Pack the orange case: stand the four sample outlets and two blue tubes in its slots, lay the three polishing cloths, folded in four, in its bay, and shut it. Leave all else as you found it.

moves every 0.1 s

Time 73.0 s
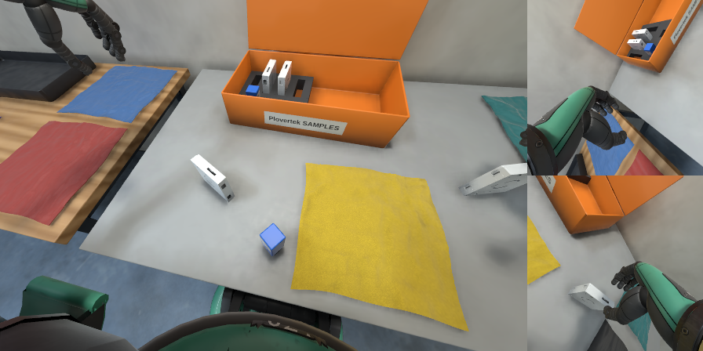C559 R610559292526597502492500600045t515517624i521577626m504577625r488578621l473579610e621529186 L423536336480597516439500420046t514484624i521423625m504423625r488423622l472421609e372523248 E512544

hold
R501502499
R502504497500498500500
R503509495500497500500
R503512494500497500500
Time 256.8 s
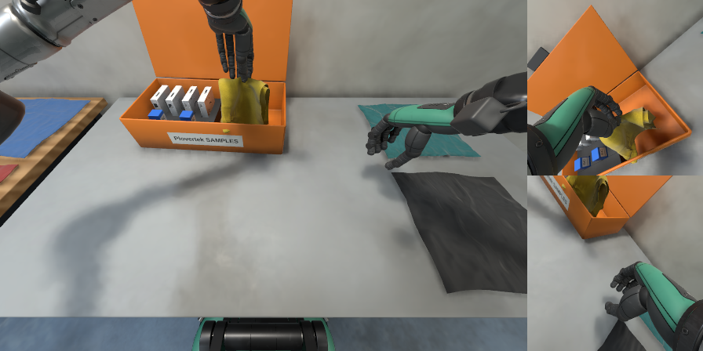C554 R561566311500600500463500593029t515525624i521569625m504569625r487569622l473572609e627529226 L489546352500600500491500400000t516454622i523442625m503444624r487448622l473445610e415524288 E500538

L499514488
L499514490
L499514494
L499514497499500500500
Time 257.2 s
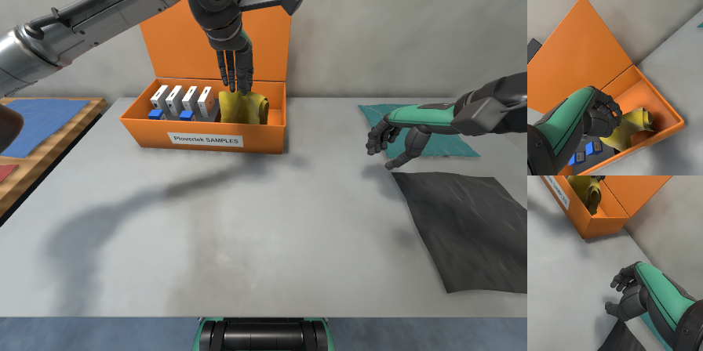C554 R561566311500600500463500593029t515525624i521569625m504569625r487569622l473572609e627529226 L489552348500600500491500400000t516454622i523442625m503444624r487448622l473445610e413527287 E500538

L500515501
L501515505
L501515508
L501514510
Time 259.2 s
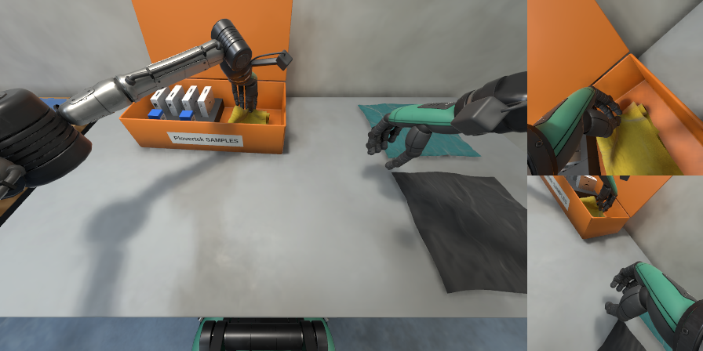C554 R561566311500600500463500593029t515525624i521569625m504569625r487569622l473572609e627529226 L491578371500600499491499400000t516454622i523442625m503444624r487448622l473445610e424537291 E500538

L501510511
L500508510
L500506507
L500504505
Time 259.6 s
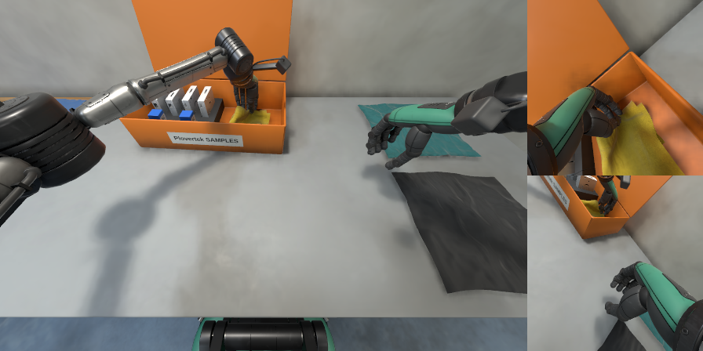C554 R561566311500600500463500593029t515525624i521569625m504569625r487569622l473572609e627529226 L491582376500600500491500400000t516454622i523442625m503444624r487448622l473445610e428539292 E500538

hold
L500500501
hold
hold
L500499498t503477488i497517493m501507497r500499500
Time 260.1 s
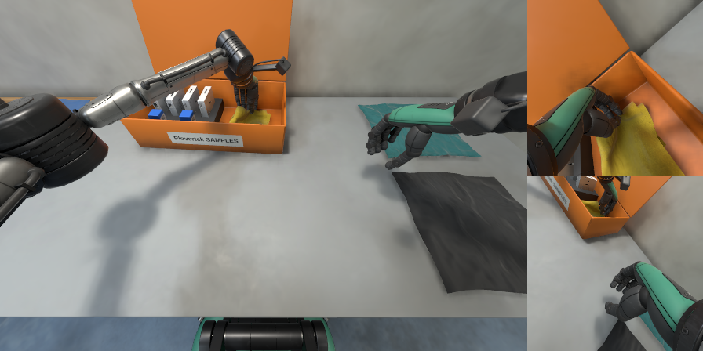C554 R561566311500600500463500593029t515525624i521569625m504569625r487569622l473572609e627529226 L491583376500600500492500400000t516454622i523442625m503444624r487448622l473445610e428539292 E500538

L500499497t501490496i497510497m501503499r500496500l499497500
L500499497t500510502i498498500m501494501r501492499l500495499e497496499
L500499497t500517503i498494500m500492501r501492499l499490500
L500498498t500519503i499493500m500491501r500491500l499491500
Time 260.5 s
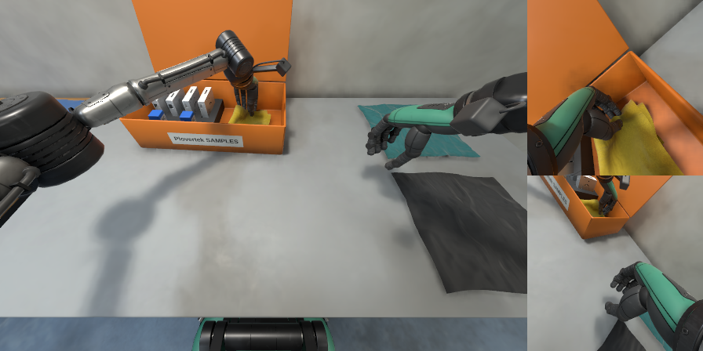C554 R561566311500600500463500593029t515525624i521569625m504569625r487569622l473572609e627529226 L491582375500600500492500400012t516465624i521438625m504438625r488440621l472438609e427538292 E500538

Lt499511501m500496500l500493500
Lt500503500i500499500m500499500
Lt500499500
hold
hold
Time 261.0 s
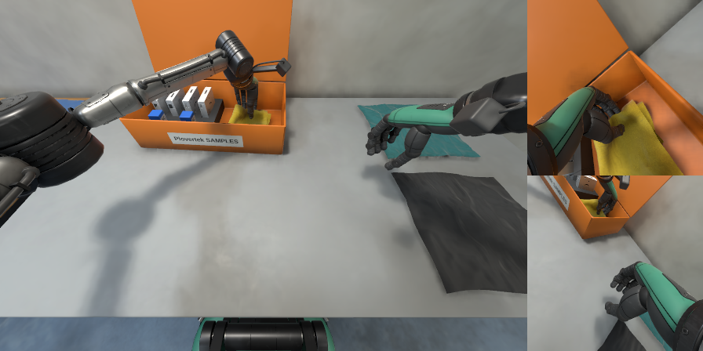C554 R561566311500600500463500593029t515525624i521569625m504569625r487569622l473572609e627529226 L491583375500600500492500400021t515471625i521436625m504435625r487435622l473433609e427538292 E500538

R500499502 L500497499
R500499505t500499500i500501500r500501500 L500494499
R499498509 L500489498
R499497512m500501500l500501500 L500485498
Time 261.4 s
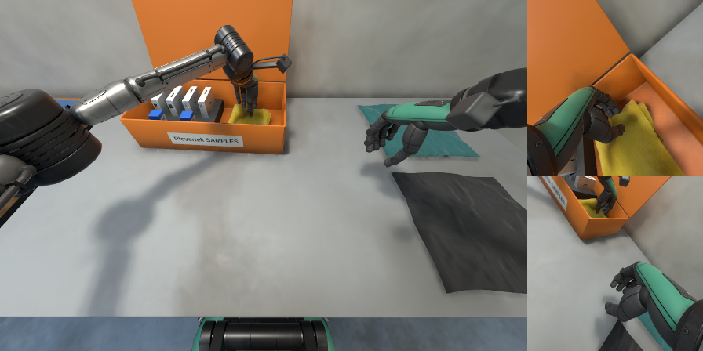C554 R561566314500600500463500593030t515524624i521570625m504569625r487570622l473572609e627529228 L491580375500600500491500400020t515471625i521436625m504435625r487435622l473433609e427538292 E500538

R499496516t500499500 L500481497
R499496518500501500500t500499500i500501500m500501500r500501500l500501500 L500479497
R499496520l500501500 L500478496
R498496520t500499500m500501500r500501500l500501500 L501478495
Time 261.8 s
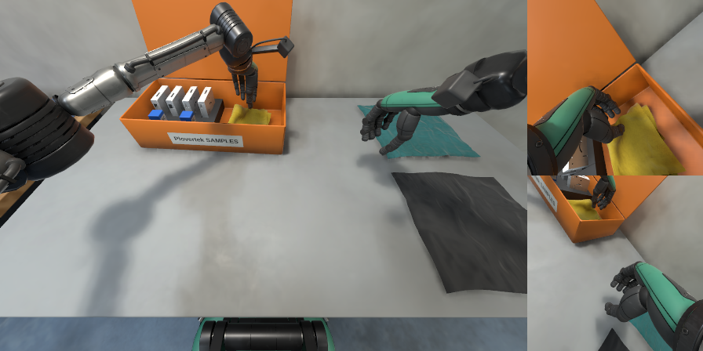C554 R560564320499600499464500593032t515524624i521571625m504570625r487571622l473573609e626529235 L491573374500600500491500400020t515471625i521436625m504435625r487435622l473433609e426535292 E500538

R498496520 L502478495
R499496519t500498500i500501500m500501500r500501500l500501500 L503480494500501500500t500501500i500499500m500499500r500499500l500499500
R499497519 L504482491500502500500
R499496520501501499500m500501500r500501500l500501500 L506483489500504500500t500502500i500498500m500498500r500498500l500498500
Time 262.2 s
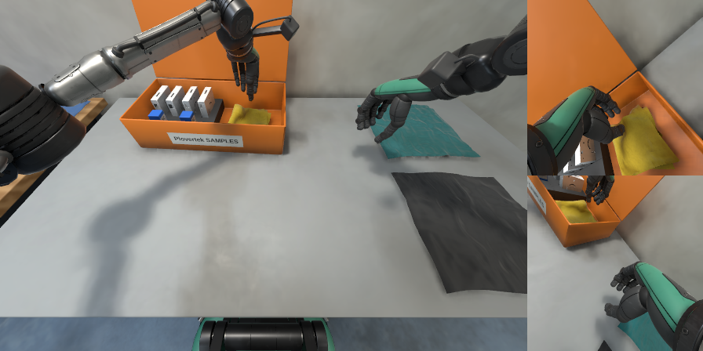C554 R560563329499600499464500593035t514522624i521572625m504572625r487572622l472574609e624530242 L492564370500600500490500401022t515472625i521435625m504435625r487434622l473432609e425532292 E500538

R499496520i500501500 L508485487500506500500t500502500i500498500m500498500r500498500l500498500
R499496520t501499500m500501500r500501500l500501500 L509487486500507500500t500502500i500498500m500498500r500498500l500498500e496492499
R499496519 L509488485500506500500t500503500i500497500m500497500r500497500l500497500
R498495519i500501500m500501500r500501500l500501500 L510487485499506500500i500498500m500498500r500498500l500498500
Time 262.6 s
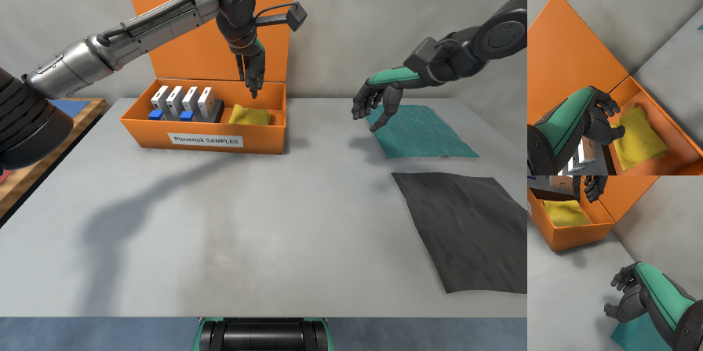C554 R559562337500600500465500594036t515521624i521572625m504573625r487573622l472575609e621531249 L496558365500600501481501402028t515474625i521432625m504432625r487431622l473429609e424529291 E500538

R498496520500501500500t500499500l500501500 L511488484499507500500t500503500i500497500m500497500r500497500l500497500
R499496520t500499500i500501500m500501500r500501500l500501500 L511488484500507500500
R499496520l500501500 L510489484500507500500t500504500i500496500m500497500r500497500l500497500
R499495519t500499500i500501500l500501500e492496514 L511488484500506500500t500502500i500498500
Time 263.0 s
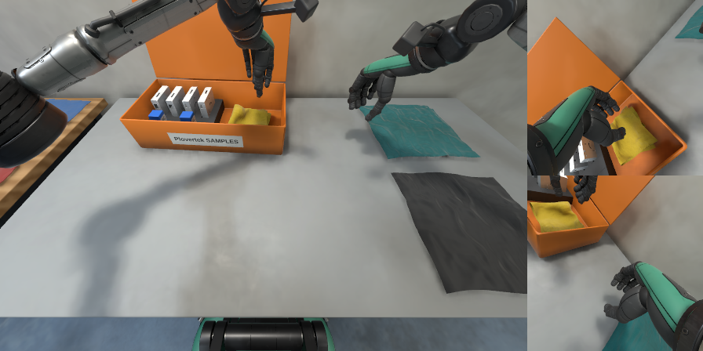C554 R559560346500600499466501594038t515520624i521573625m504574625r487574622l472576609e618531256 L500554358500600500471500404034t515478625i521428625m504428625r487428622l473426609e423528291 E500538

R499496517 L510489485499506500500t500503500i500497500m500497500r500497500l500497500
R499497514 L508491488500505500500
R499498510501501500500 L506493491500504500500t500502500i500498500r500498500l500498500
R499498507 L504495494
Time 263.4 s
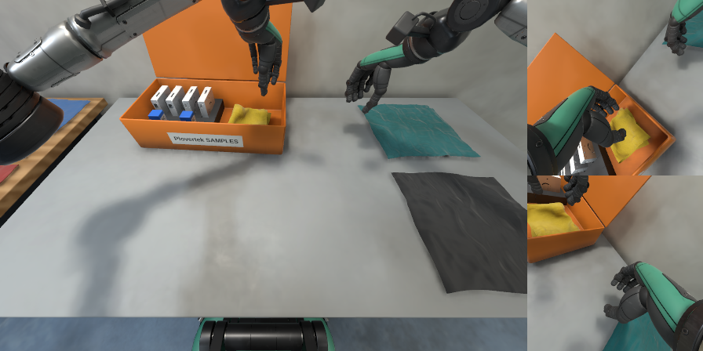C554 R558559351500600500466500594039t515520624i521574625m504574625r487574622l472576609e615530260 L503550354500600501465500406039t515480625i521426625m504426625r487425622l473424609e423527291 E500538

R500499504 L502497497
hold
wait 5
R500500499
hold
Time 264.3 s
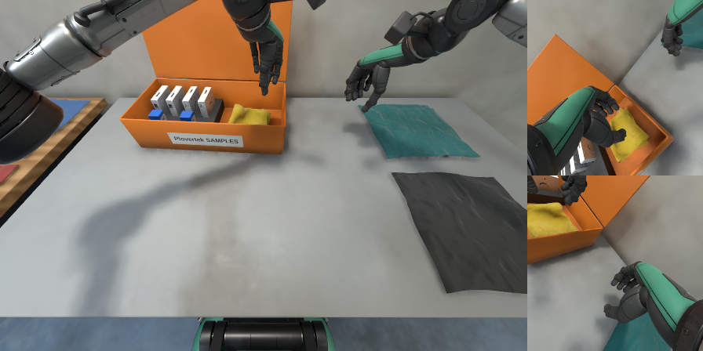C554 R559559352500600500467500594039t515520624i521574625m504574625r487574622l472576609e615530261 L503550353500600500465500406039t515480625i521426625m504426625r487425622l473423609e423526291 E500538

hold
hold
B500498500
B500491500
B500482500
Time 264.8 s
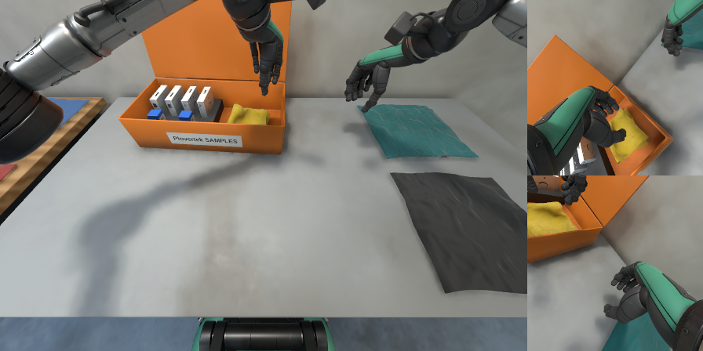C554 R559559352500600500467500594039t515520624i521574625m504574625r487574622l472576609e615530261 L504550354500600500465500406039t515480625i521426625m504426625r487425622l473423609e423526291 E500538

B501471500
B502462500
B502453500
L502500500 B502447500
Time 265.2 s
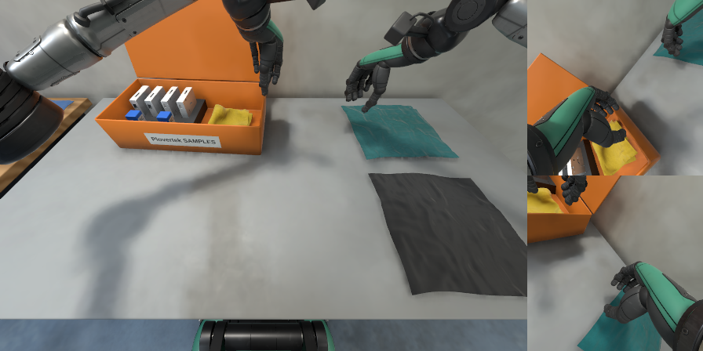C554 R559559351500600500467500594039t515520624i521574625m504574625r487574622l472576609e612530260 L503550353500600500465500406039t515480625i521426625m504426625r487425622l473423609e421526291 E500538

B502441500
R501499499 B502436499
B502433499
B502432500
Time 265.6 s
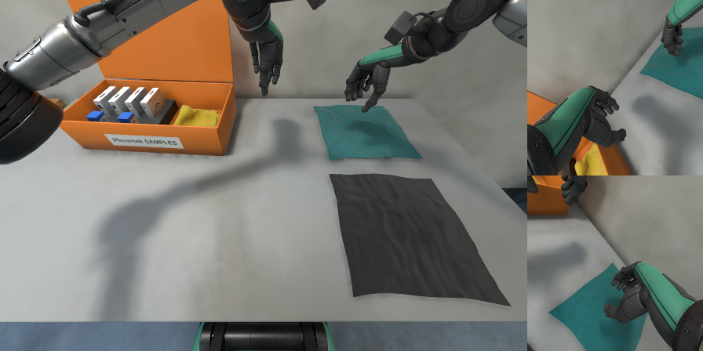C554 R558559351500600500467500594039t515520624i521574625m504574625r487574622l472576609e611530261 L503550353500600500465500406039t515480625i521426625m504426625r487425622l473423609e420526291 E500538

B503432500
B503433500
B502437499
B502442500
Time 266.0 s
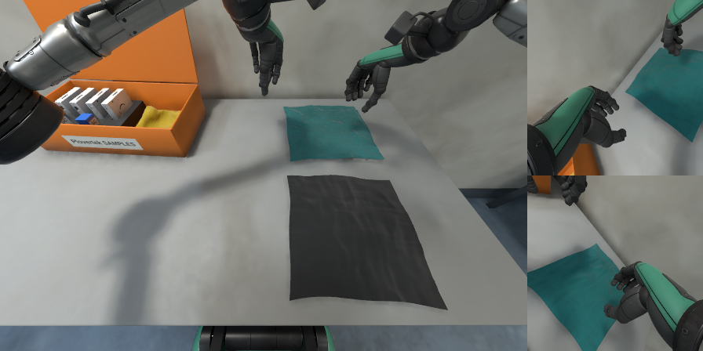C554 R558559351500600500467500594039t515520624i521574625m504574625r487574622l472576609e611530260 L503550353500600500465500406039t515480625i521426625m504426625r487425622l473423609e420526291 E500538

B502449500
B502456500
B501464499
B501473500
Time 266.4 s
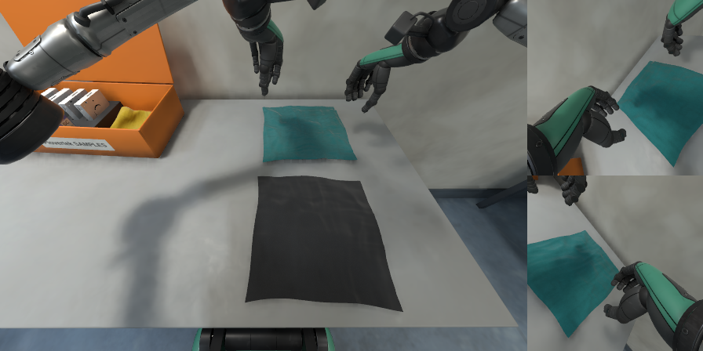C554 R558559351500600500467500594039t515520624i521574625m504574625r487574622l472576609e614530260 L503550353500600500465500406039t515480625i521426625m504426625r487425622l473423609e423526291 E500538

B500483500
hold
hold
hold
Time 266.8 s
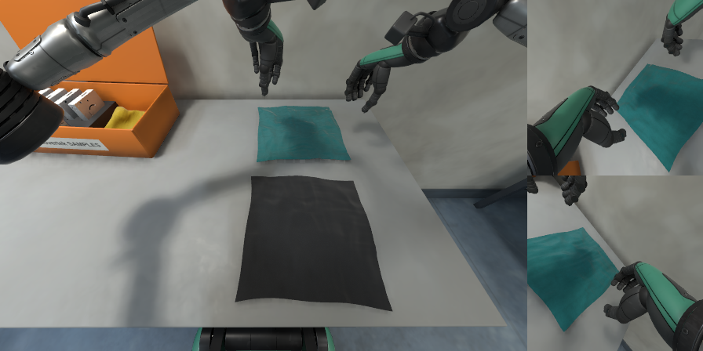C554 R559559351500600500467500594039t515520624i521574625m504574625r487574622l472576609e615530261 L503550353500600500465500406039t515480625i521426625m504426625r487425622l473423609e423526291 E500538

hold
hold
hold
hold
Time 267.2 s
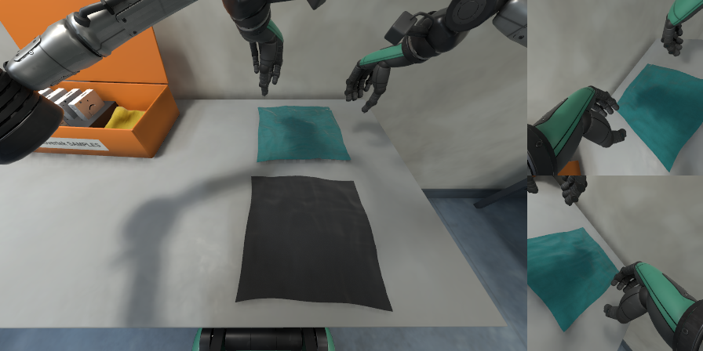C554 R558559351500600500467500594039t515520624i521574625m504574625r487574622l472576609e614530261 L503550353500600500465500406039t515480625i521426625m504426625r487425622l473423609e423526291 E500538

hold
R499501500 L500502500i500501500r500501500l500501500
R499504501 L500505501
R498507503 L501510501
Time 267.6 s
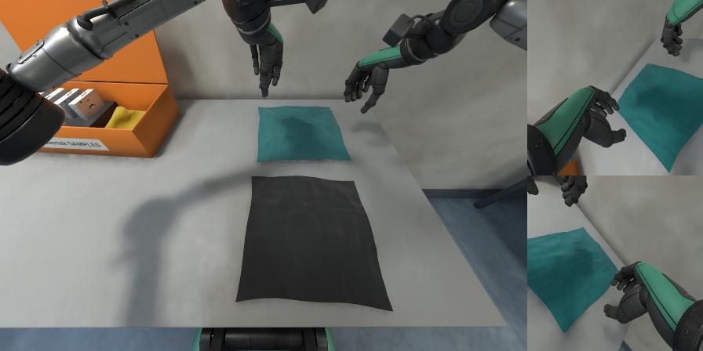C554 R558560352500600500467500594039t515520624i521574625m504574625r487574622l472576609e614530261 L503551354500600500465500406039t515480625i521426625m504426625r487426622l473424609e423527291 E500538

R497510504 L501513502
R496512505 L501517503
R496514506t500499500m500501500r500501500l500501500 L501519503i500499500r500499500l500499500
R496515507501500500500 L501521503
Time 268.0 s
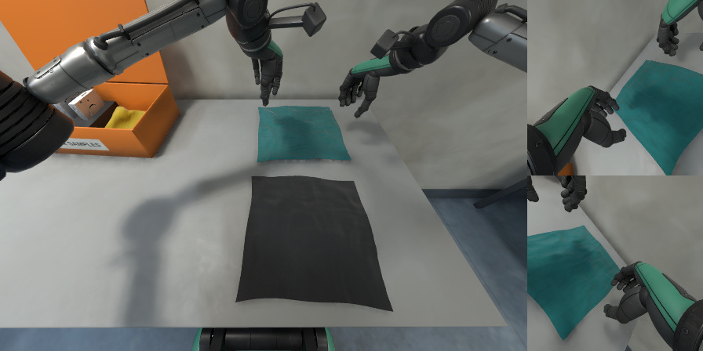C554 R557565354500600500467500594040t515519624i521574625m504574625r487575622l472577609e613531262 L504558355500600500465500406039t515480625i521426625m504426625r487426622l473424609e423530291 E500538

R496515506 L501521503
R495515506 L501521504501500500500
R495514506i500501500 L501520504t500501500m500499500
R495515506 L501521503
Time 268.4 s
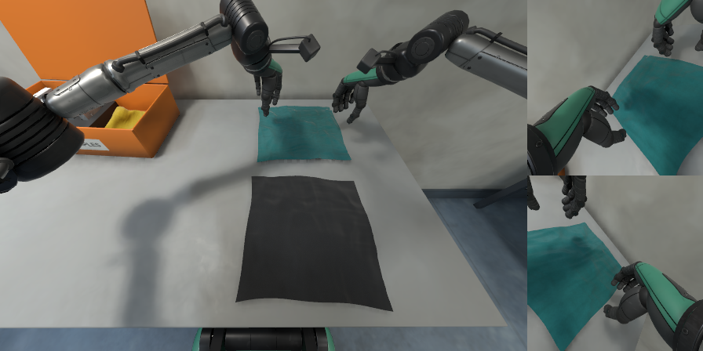C554 R555571357500600501467499594041t515519624i521575625m503575625r487575622l472577609e612534264 L505567357500600501465501406040t515481625i521426625m504426625r487425622l473423609e423534291 E500538

R496515506 L501521503i500499500r500499500l500499500
R496515506501500500500 L501521503500500499500e499507499
R496515505t500499500m501501500r500501500l500501500 L501520503
R497515504 L501520503
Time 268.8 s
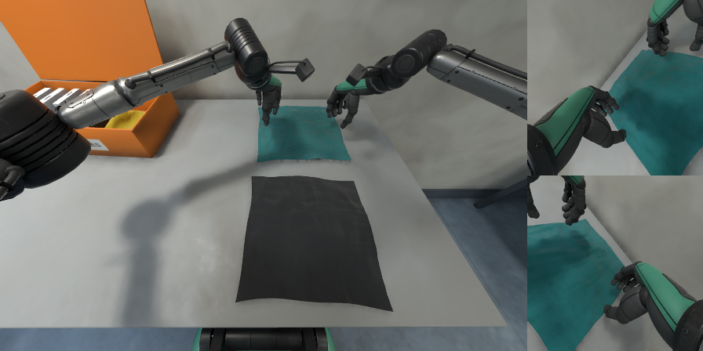C554 R553577359500600501466499594041t515519624i521575625m504575625r487575622l472578609e610536266 L505575358501600501466501406041t514481625i521425625m504425625r487424622l472422609e423537291 E500538

R498515503 L501520502501500500500
R498514502 L501519501
R499512501 L500515500
R500509500 L500511500
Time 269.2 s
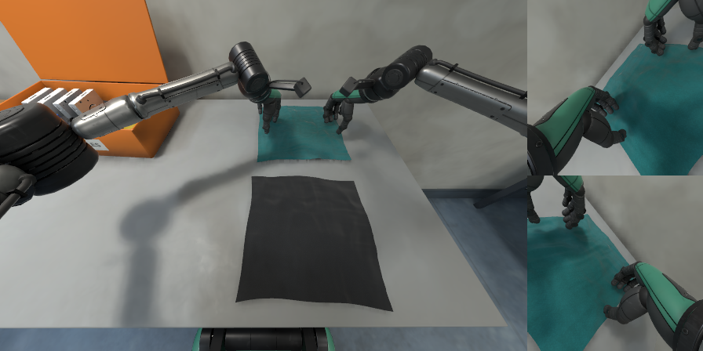C554 R553583360500600501467499594042t515518624i521575625m504575625r487576622l472578609e610538267 L505583358501600502466502406041t514481625i521425625m504425625r487424622l472422609e424541290 E500538

R500506500 L500507500
L500504500
hold
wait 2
R500500499 L500500499
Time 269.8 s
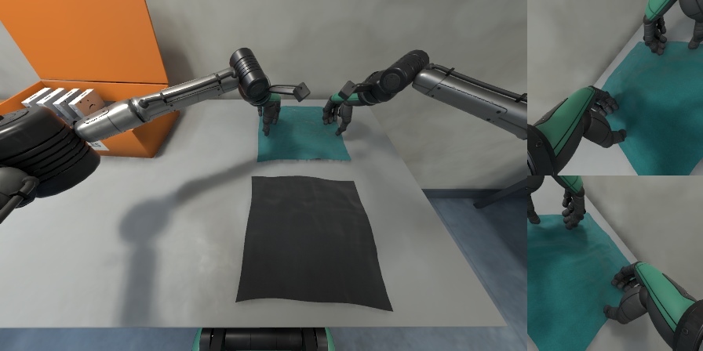C554 R553584360500600502467499594042t515518624i521575625m504575625r487576622l472578609e609539267 L505584359501600502466502406041t514481625i521425625m504425625r487424622l472422609e424542290 E500538

R500502500 L500502499
R500504500 L500503500
R500504500 L500504500
R500504500 L500503500
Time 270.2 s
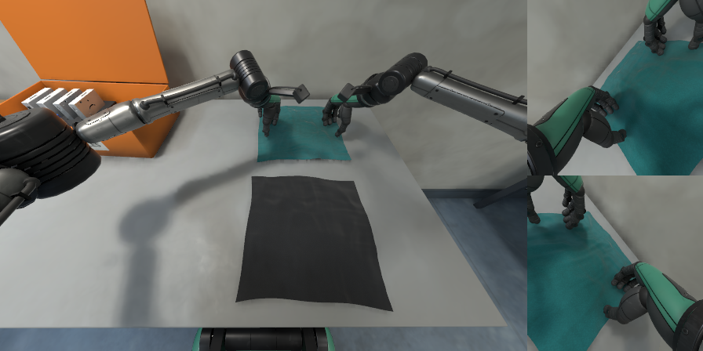C554 R553585360500600501467499594042t515518624i521575625m504575625r487576622l472578609e609539267 L505585359501600502466502406041t514481625i521425625m504425625r487424622l472422609e424543290 E500538

R500503500 L500503499
R500503499 L500503500
R500504499 L500504500
R500504500 L500504500
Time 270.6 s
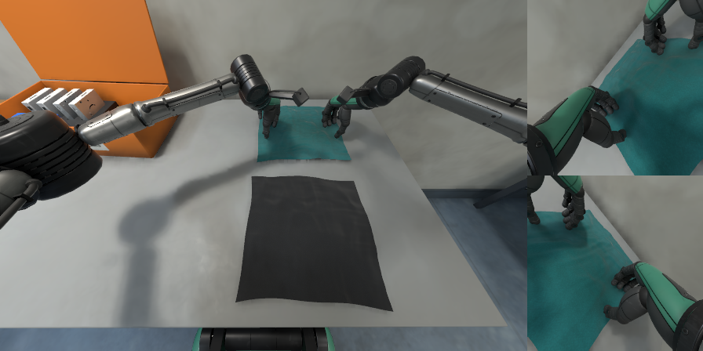C554 R553587360500600502467498594042t515518624i521575625m504575625r487576622l472578609e609540267 L505587359501600502466502406041t514481625i521425625m504425625r487424622l472422609e424544290 E500538

R500505500 L500504500
Rm499500500 L500505500t501501500
hold
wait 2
Rt501505500i500498500m500499500r500496500l500496500 Lt501498500i500501500m500501500r500505500l500505500
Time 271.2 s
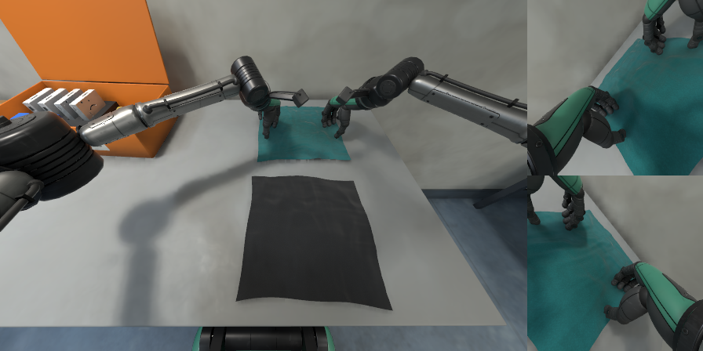C553 R553587361500600502467498594042t514518624i521575625m504575625r487576622l472578609e609540267 L506587359501600502466502406041t514481624i521425625m504425625r487424622l472422609e424544290 E500538

Rt502519497i499491499m501495499r500494500l500494500 Lt501490498i500505499m500503499r500506500l500506500
Rt503531491i499484497m501491498 L500504501t502481496i499510498m500505499
Rt503530490i499484496m500491498r500496500l500496500 Lt503477495i499511498m500506499r500503500
R501504500t502515495i500489498m500492499r500494500l500494500 Lt503473490i499515496m500509498r500503500l500503500
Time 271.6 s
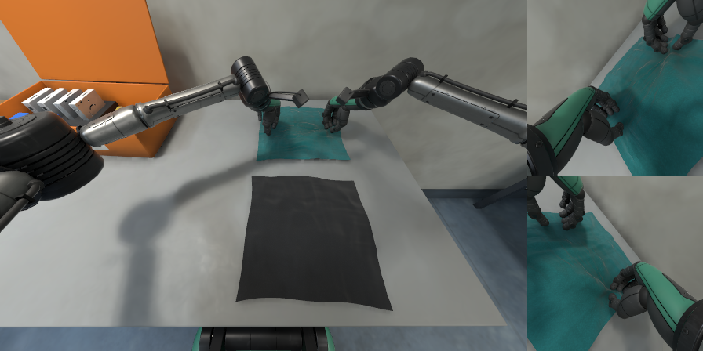C554 R552587361500600502466498594010t516541619i521564623m504568624r487570622l472572609e609540267 L506588359501600502466502406023t515468622i521431624m504429624r487430622l472428609e424544290 E500538

R501504499500500500500t500498502i500497500m500497500r500494500l500493500 Lt499513503i500496501m500499501r500498500l500498500
Rt499490505i500500501m500499501r500494499l500494500 L499503499t498521506i501490503m500496502
Rt499490505i500501501m500499501r500495499l500495500 Li501490503m500494503
R501505499t499491504i500502502m500500502 L499504500t499510502i501493502m500495502
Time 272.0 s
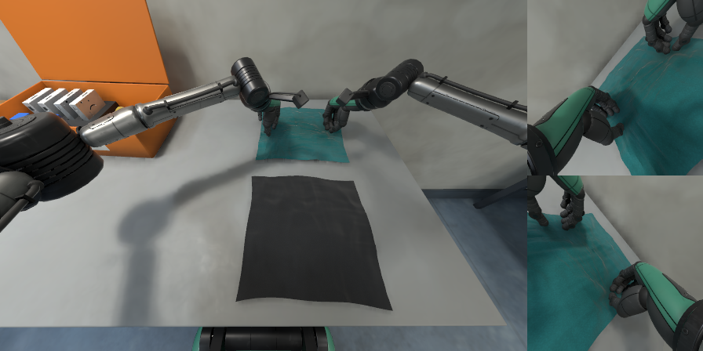C553 R552587361499600503466497594005t516541620i521560623m504563623r487562621l472564609e609540267 L506588359501600502466503406024t515469623i521432625m504430625r487429622l472427609e424544290 E500538

Rt499493503i500503502r500497500 Lt500510502
R501506500l501498500 L499505500t500512502i500494501
Ri500502501m500500501r500498500l501498500 Lt500511502
R501506500t499496501i500503501m500501501r500499500l500499500 Lt499509501i500499500m500500501r500502500l500502500
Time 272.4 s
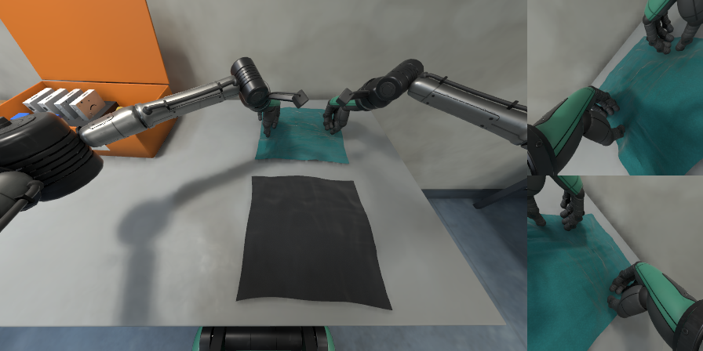C553 R552587361499600503466497594009t516537622i520560624m504562624r487560621l472562609e610540267 L506587359501600503466503406030t515473624i521428626m504428626r487428622l472426609e424544290 E500538

Rt499492502i500506501m500504501r500504500l500504500 Lt499505501m500501500r500503500
Rt499489502i501509501m500506501r500509500l500508500 Lt500495499i500506499m500503499r500506500l500506500
Rt499488502m500507501r500510500l500508500 Lt501486497i499509498m500504498
R501505500t499486502i501508501m500507501l500507500 L500505500t502482495i499511497m500505498
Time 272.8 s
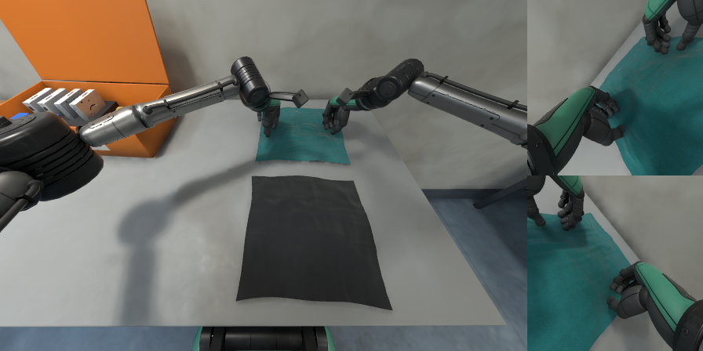C553 R552587361499600503466497594014t515535623i521564624m504564624r487565621l473567610e610540267 L506587359501600502466502406028t515473624i521430625m504430625r487433622l472430609e424544290 E500538

Rt499486502i500507501m499506501 L500504501t501487497i500507499m500504499r500502500l500502500
Rt500485502i500506501m499505501 Lt500498500i500503500r500502500l500502500
Rt500485502i500506501m499505501 L499503500t499505502i500500501m500500501r500502500l500503500
Rt499485502m500504501 L499504500t499507503i500499501m500500501r500503500l500503500
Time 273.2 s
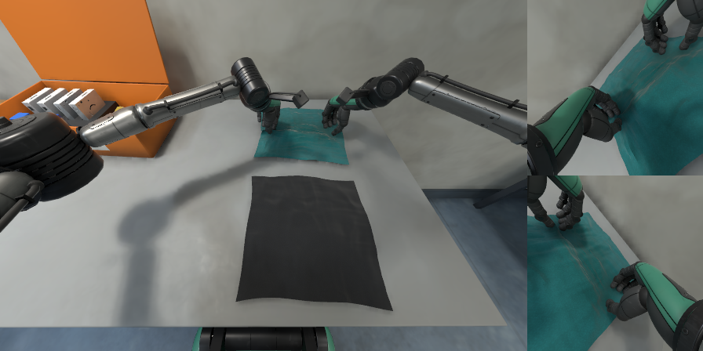C554 R552587361499600503466497594026t516528623i521569625m504570625r487570621l472572610e609540267 L506588359501600502466503406009t516460621i521437624m504435624r487436622l472434609e424544290 E500538

Rt499486502i500504501 L499505500t499506502
Rt499500501i500499500m500499500r500496500l500496500 Lt500504502i500498501r500502500l500502500
Rt500512498i500493499m500496499 Lr500502500
Rt501522494i499488497m500493498 Lt500504502
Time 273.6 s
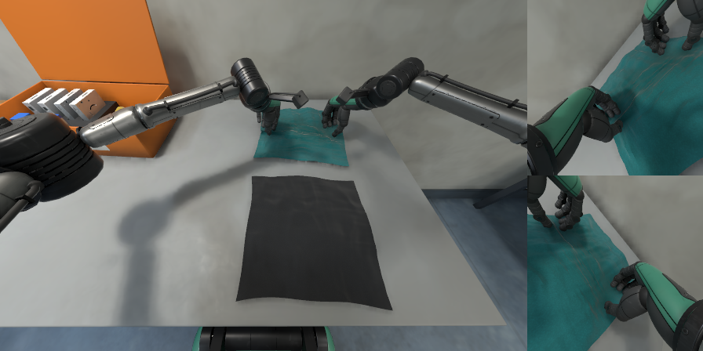C553 R552587361499600502466498594027t516527624i521569625m504570625r487567621l472569610e609540267 L506588359501600503466503406012t516463623i521437624m504435625r487439622l472437609e424544290 E500538

Rt501521493i499489497m501493498r500498500l500498500 Lm500501500l500501500
Rt501517493i499489497m501494498r500497500l500497500 Lt500505501
Rt500505499i500495499m500497500r500497500l500497500 Lt499507501i500498500m500499500r500497500l500497500
Rt499497503i500499501m500500501r500497500l500497500 L499505500t499509502i500497501r500494500l500494500
